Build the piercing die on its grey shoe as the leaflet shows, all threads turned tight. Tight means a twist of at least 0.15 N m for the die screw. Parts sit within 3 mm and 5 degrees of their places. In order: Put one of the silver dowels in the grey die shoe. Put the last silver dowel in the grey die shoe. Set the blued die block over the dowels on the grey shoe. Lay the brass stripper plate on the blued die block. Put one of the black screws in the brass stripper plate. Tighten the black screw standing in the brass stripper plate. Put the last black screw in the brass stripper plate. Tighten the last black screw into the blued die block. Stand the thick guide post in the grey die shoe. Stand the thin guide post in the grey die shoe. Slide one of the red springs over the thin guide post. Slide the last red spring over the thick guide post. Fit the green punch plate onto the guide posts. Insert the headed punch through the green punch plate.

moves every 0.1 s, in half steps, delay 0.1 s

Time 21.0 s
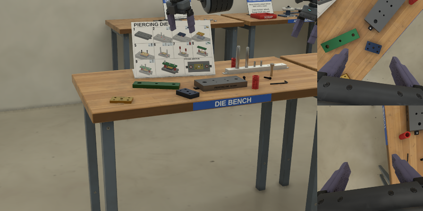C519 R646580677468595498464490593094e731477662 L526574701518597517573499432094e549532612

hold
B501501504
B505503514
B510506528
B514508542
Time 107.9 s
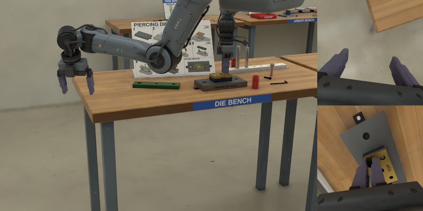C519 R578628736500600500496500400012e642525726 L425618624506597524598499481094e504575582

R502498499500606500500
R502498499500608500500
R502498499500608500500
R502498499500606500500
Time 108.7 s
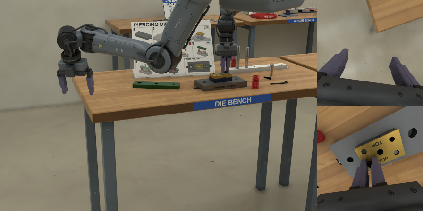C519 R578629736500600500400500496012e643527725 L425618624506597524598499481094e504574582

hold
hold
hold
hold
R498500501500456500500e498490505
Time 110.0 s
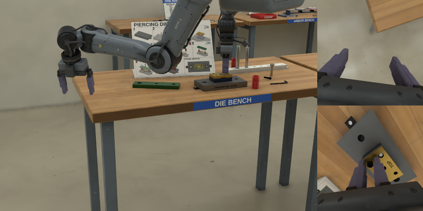C519 R578628736500600500492500400020e643525726 L426618624506597524598499481094e504575582

R500500500499394498500e491492505
R500500500499394498500
R498498501500394500500
R500500500500394500500
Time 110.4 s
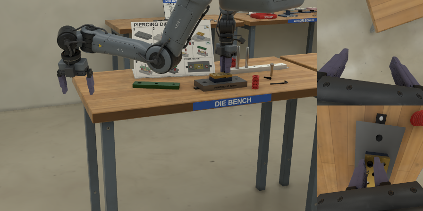C519 R578628736501600500566500425020e642523727 L425618624506597524598499481094e504575582

R500500500500392500500
R500500500500392500500
R500500500500394500500
R500500500500394500500e495490504
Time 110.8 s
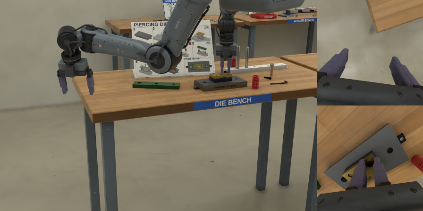C519 R578628736500600500600500497020e642522727 L426618624506597524598499481094e504575582

R500500500500392500500
R498500501500392500500
R502500499499394498500
R500500500499394498500
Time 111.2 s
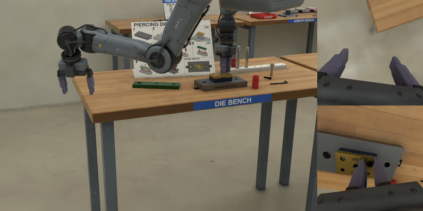C519 R578628736500600501570499571020e641521728 L426618624506597524598499481094e504574582

R500500500500394500500
R500500500498392501500
R500500500498392501500
R500500500500394500500e495492504
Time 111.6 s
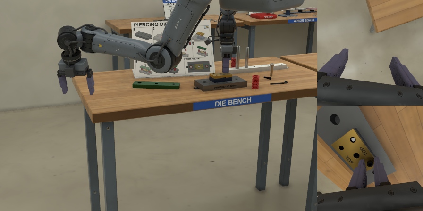C519 R578628736500600500497500600020e640520728 L426618624506597524598499481094e504574582

R500500500500394500500
R500498500500392500500
R502500499500400500500
R500500500500438500500
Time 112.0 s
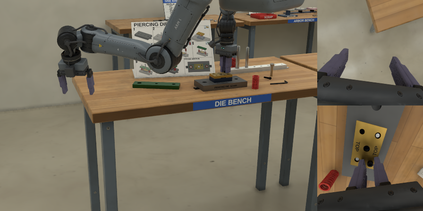C519 R578628736500600500425500567020e640518729 L426618624506597524598499481094e504575582

hold
hold
R500500500500500500480
hold
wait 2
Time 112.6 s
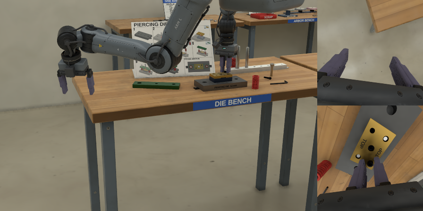C519 R578628736500600500415500552020e640518729 L426618624506597524598499481094e504575582

hold
hold
R502500499499508498500
R502500499500544500500
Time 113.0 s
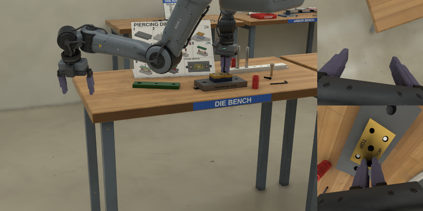C519 R578628736500600500415500553011e640518729 L426618624506597524598499481094e504575582

R502500499500582500500
R500500500500598500500
R500500500500600500500e498500501
R500500500500600500500
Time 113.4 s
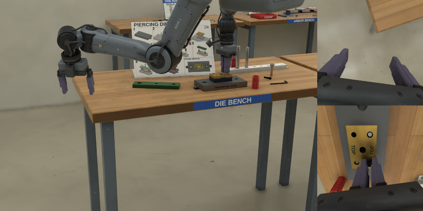C519 R578628736500600500460500592011e640519728 L426618624506597524598499481094e504575582

R500500500500602500500
R500500500500602500500
R500500500500602500500
R500500500500602500500
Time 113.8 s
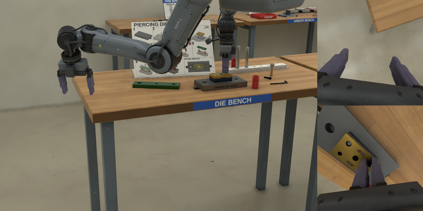C519 R578628736500600500536500593011e640520728 L426618624506597524598499481094e504575582

R500500500500602500500
R500500500500602500500
R501500502500600500500
R501500502502602499500e500500500
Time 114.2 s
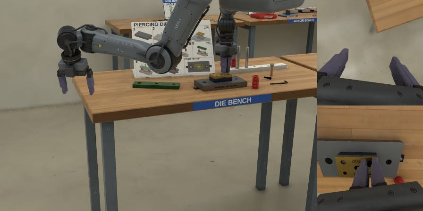C519 R578628736500600500591500542011e641521728 L426618624506597524598499481094e504575582

R501500502502602499500
R501500502500602500500
R502500499500602500500
R502500499500590500500
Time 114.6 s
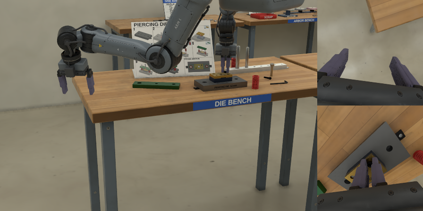C519 R578628736500600500594500467012e641522727 L426618624506597524598499481094e504575582

R502500499500578500500
R502500499500572500500
R500500500500570500500
R500500500500570500500
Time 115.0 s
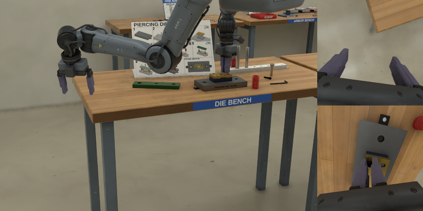C519 R578628736500600500560500420012e642523727 L426618624506597524598499481094e504575582

R500500500500572500500
R500500500500572500500e498500501
R500500500500572500500
R500500500500570500500
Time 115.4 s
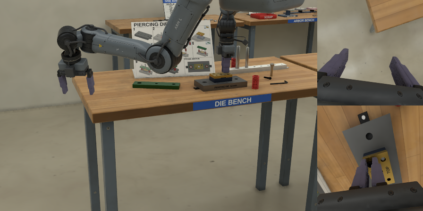C519 R578628736500600500511500401012e642524726 L426618624506597524598499481094e504575582

R500500500500570500500
R500500500500570500500
R500500500500566500500
R498500501500542500500
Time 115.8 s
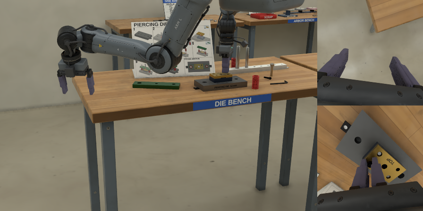C519 R578628736500600500460500408012e643525726 L426618624506597524598499481094e504575582

hold
hold
R501500502500502500510
hold
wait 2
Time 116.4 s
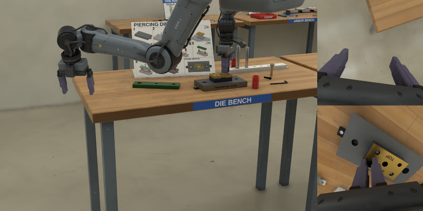C519 R578628736500600500449500414012e643525726 L426618624506597524598499481094e504575582

hold
hold
R499500498
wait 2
R500480500
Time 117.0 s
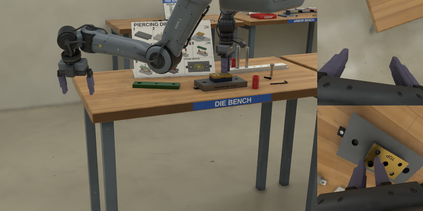C519 R578628736500600500449500414022e643525726 L426618624506597524598499481094e504575582

R498462501
R499458503
R498464501
R500478500
